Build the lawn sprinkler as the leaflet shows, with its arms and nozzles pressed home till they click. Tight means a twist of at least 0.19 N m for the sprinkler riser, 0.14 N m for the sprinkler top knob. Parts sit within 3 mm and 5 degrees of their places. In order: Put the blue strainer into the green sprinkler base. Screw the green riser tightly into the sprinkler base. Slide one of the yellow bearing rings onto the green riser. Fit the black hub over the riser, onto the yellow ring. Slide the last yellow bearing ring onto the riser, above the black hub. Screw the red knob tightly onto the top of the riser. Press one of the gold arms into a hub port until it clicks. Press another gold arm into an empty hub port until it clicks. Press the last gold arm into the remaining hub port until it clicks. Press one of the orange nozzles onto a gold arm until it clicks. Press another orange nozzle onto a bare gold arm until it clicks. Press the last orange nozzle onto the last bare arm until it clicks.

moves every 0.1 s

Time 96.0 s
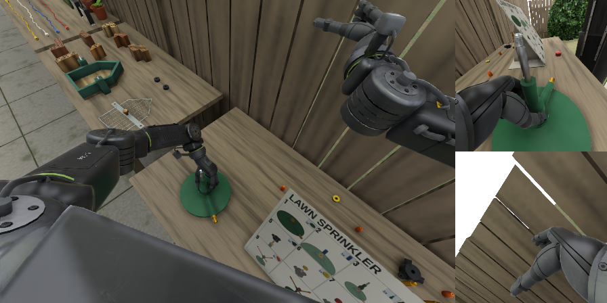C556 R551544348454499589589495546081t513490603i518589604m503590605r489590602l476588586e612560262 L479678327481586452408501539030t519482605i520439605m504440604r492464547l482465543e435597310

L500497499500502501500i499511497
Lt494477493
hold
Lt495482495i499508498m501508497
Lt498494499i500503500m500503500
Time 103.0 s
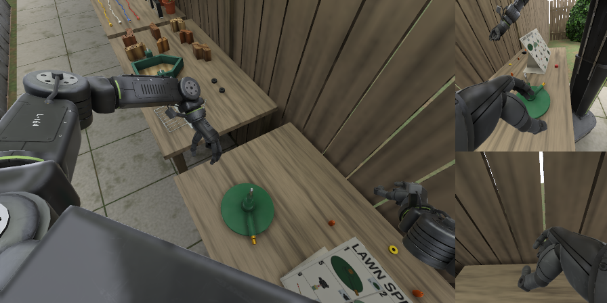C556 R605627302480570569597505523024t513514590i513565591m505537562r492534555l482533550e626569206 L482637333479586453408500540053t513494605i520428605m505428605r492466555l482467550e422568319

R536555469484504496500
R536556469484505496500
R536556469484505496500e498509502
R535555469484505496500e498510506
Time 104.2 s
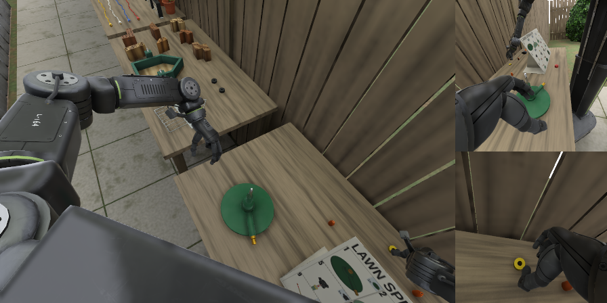C556 R640681272498596529600500507024t513514590i513565591m505537562r492534555l482533550e621582209 L481637333479586453408500540053t513494605i520428605m505428605r492466555l482467550e422568319

hold
R500500499
hold
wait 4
R499498499
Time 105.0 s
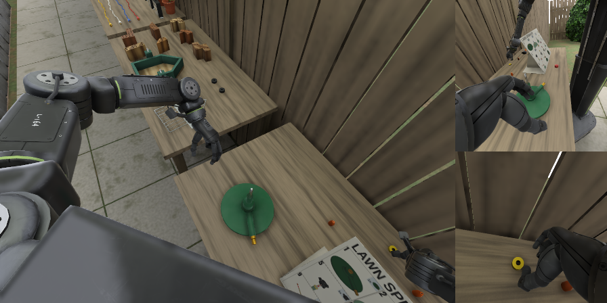C556 R640682272498596528600500507024t513514590i513565591m505537562r492534555l482533550e621583210 L482637333479586453408500540053t513494605i520428605m505428605r492466555l482467550e422568319

R498498499
hold
R499499499
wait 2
R500509501
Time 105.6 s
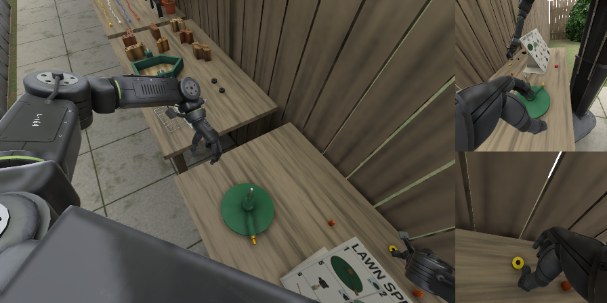C556 R640682272498596528600500507024t513514590i513565591m505537562r492534555l482533550e621582210 L482637333479586453408500540053t513494605i520428605m505428605r492466555l482467550e422568319

R500518503500501500500
R500525505e491520516
R500526506
R499522506
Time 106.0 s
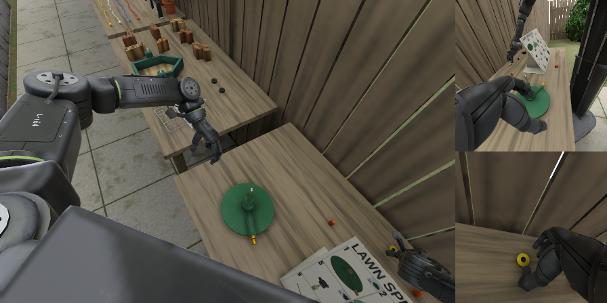C556 R640689273498596528600500506024t513514590i513565591m505537562r492534555l482533550e619588214 L482637333479586453408500540053t513494605i520428605m505428605r492466555l482467550e422568319

R499517504t500502500i500497500
R499510501500499499500t501504500i501495500
hold
Ri501495500
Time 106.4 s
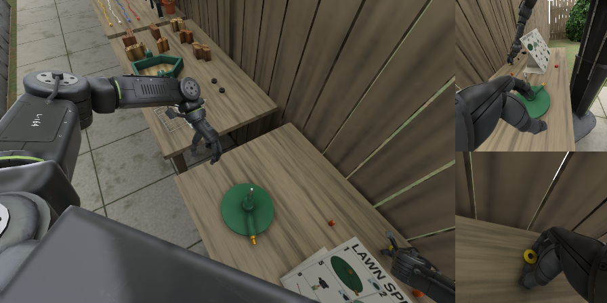C556 R640694274498596528600500507019t514517590i514561591m505537562r492534555l482533550e617592216 L482637333479586453408500540053t513494605i520428605m505428605r492466555l482467550e422568319

Rt500502500i500495500
Ri500495500
Rt500503500i500495500
Rt501503500i501495500
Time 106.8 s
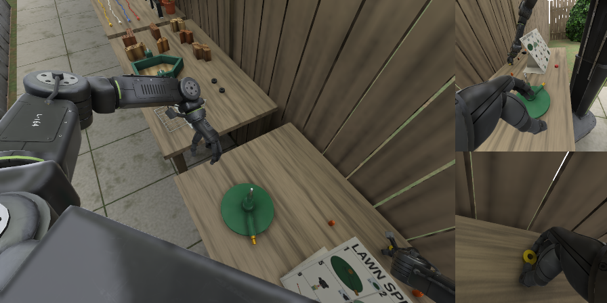C556 R640694274499596528600500507014t514520590i514555592m505537562r492534555l482533550e616592216 L482637333479586453408500540053t513494605i520428605m505428605r492466555l482467550e422568319

R499498500i500497500
R499491500t500501499i500498499
R497483501499498500500t500504498i501496497m500500497r500500498l500500498
R491476506498493501500
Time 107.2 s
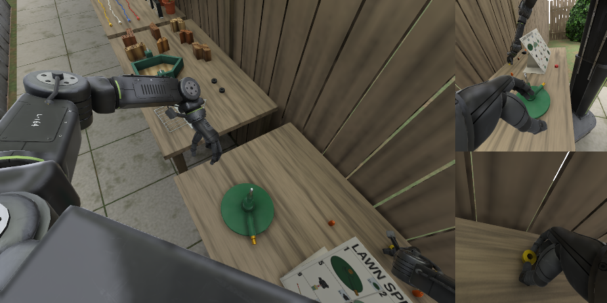C556 R640692275499596527600499507012t515521590i515554591m505537562r492534555l482533549e618590215 L482637333479586453408500540053t513494605i520428605m505428605r492466555l482467550e422568319

R481473513496487501500t500505499i501494498r500500497
R468468522493479502500m500500497l501500498
R458463530491472502500r500500498
R449460534491468503500m500500497r500500498l501500498e510478509
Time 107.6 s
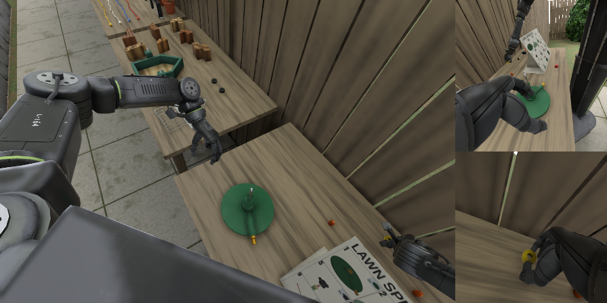C556 R631681281492598519596503528011t515522591i515554592m505537558r492534552l483533547e621584215 L482637333479586453408500540053t513494605i520428605m505428605r492466555l482467550e422568319

R445460534491466504500
R442462533492465505500t499504498m500500497r500500498l500500498
R440464532492464506500
R438467530493464507500m500500498r500500498l500500498
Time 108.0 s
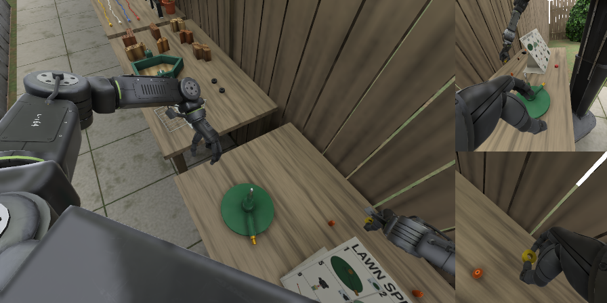C556 R611668292483598503576512563011t515522591i514555592m505537555r492533550l483533545e624578219 L482637333479586453408500540053t513494605i520428605m505428605r492466555l482467550e422568319

R435469529495464508500
R433473526496465508500m500501499r500501498l500501499e499495529
R430475524498466508500e497497532
R429478521500468508500e494500535
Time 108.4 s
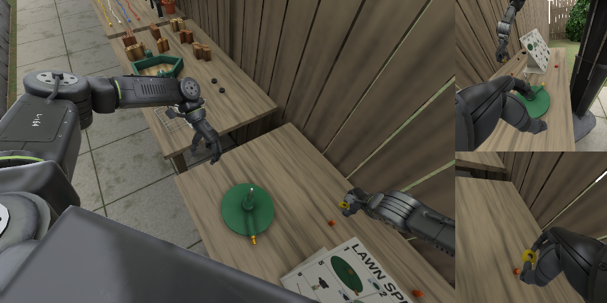C556 R588658301476596488543521588011t514522591i514555592m505537553r492534548l482534543e623576228 L482637333479586453408500540053t513494605i520428605m505428605r492466555l482467550e422568319

R428480518501470508500
R426482515503471507500
R426483513504473506500r499501499l500501499
R425484510506475505500
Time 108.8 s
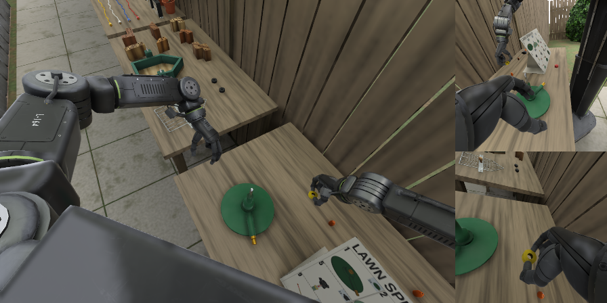C556 R563652307474595482507521598011t514522591i514555592m505538553r492534547l482534543e620578239 L482637333479586453408500540053t513494605i520428605m505428605r492466555l482467550e422568319

R425485508508477505500e480510536
R425484506510479504500
R426484504511481503500
R431485503511483502500
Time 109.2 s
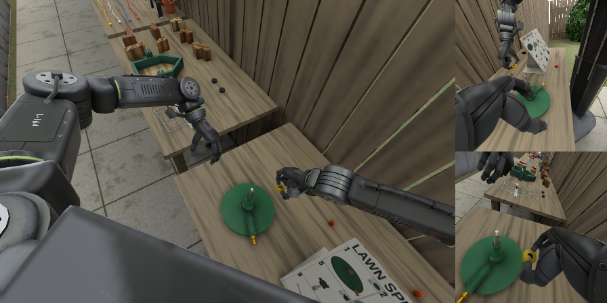C556 R537646310474595485480510598011t514522591i514555592m505538553r491535547l482535543e612582251 L482637333479586453408500540053t513494605i520428605m505428605r492466555l482467550e422568319

R440488502510486502500
R458496500507491502500
R476504499504495501500
R490508499
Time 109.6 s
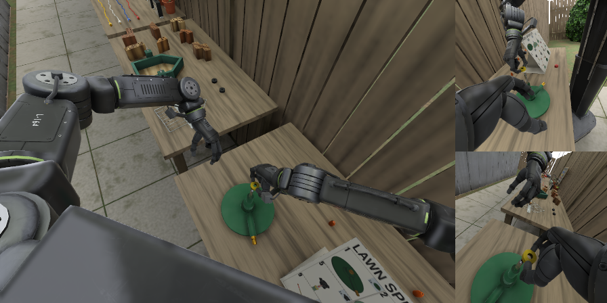C556 R520645311474596490468501595011t514522591i514555592m505538553r491535547l482535543e605587258 L482637333480586453408500540053t513494605i520428605m505428605r492466555l482467550e423568319

R496506499501499500500
R499503499
R499501499
hold
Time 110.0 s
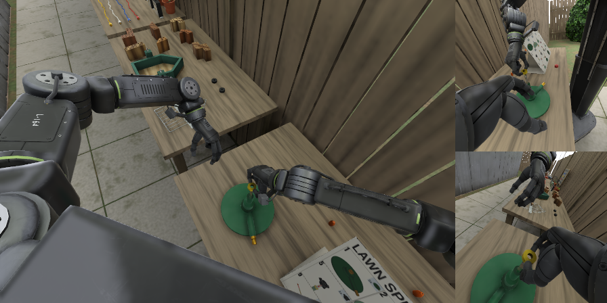C556 R519646311475596490467501594011t514522591i514555592m505538553r491535547l482535543e603589258 L482637333479586453408500540053t513494605i520428605m505428605r492466555l482467550e422568319

hold
hold
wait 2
R502500498e501496502
hold
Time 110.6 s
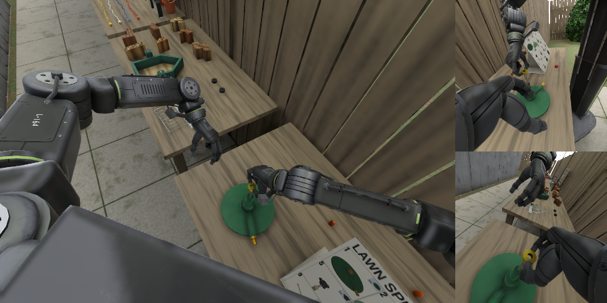C556 R519647311474596491467501594011t514522591i514555592m505538553r491535547l482535543e603589258 L482637333479586453408500540053t513494605i520428605m505428605r492466555l482467550e422568319

hold
hold
hold
R501502497502500499500
R502505497504500499500
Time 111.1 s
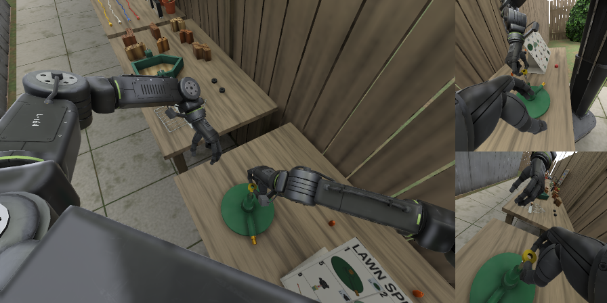C556 R519647311475596492467500594011t514522591i514555592m505538553r491535547l482535543e604588258 L482637333479586453408500540053t513494605i520428605m505428605r492466555l482467550e423568319

R502509497
R501512497502500499500
R500516498
R500520499
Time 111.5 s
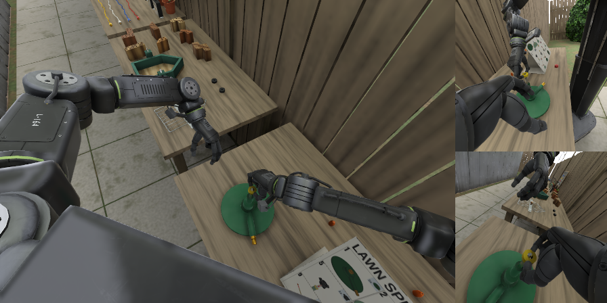C556 R520652310476597494467498594011t514522591i514555592m505538553r491535547l482535543e603591256 L482637333479586453408500540053t513494605i520428605m505428605r492466555l482467550e422568319

R500522499
R500523499
R501522499
R501520498
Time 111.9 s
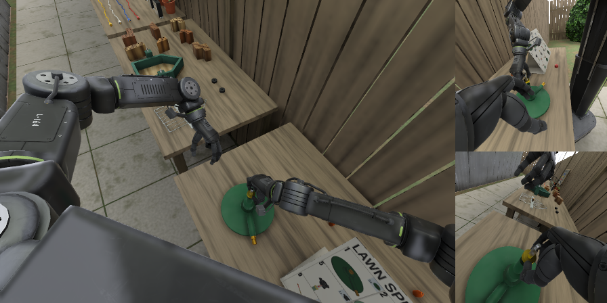C556 R520660310476597494467498594011t514522591i514555592m505538553r491535547l482535543e601595255 L482637333479586453408500540053t513494605i520428605m505428605r492466555l482467550e423568319

R500514498
hold
hold
hold
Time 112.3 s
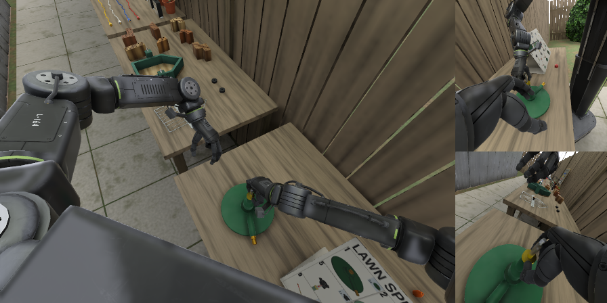C556 R520663310476597494467498594011t514522591i514555592m505538553r491535547l482535543e600597254 L482637333480586453408500540053t513494605i520428605m505428605r492466555l482467550e423568319

R501499499t498503499r500501500
Rt499501502i500497502
Rt500494509i498509511m500500502r500500501l500500501
Rt497480514i497525513m500499506r500498502l501499502
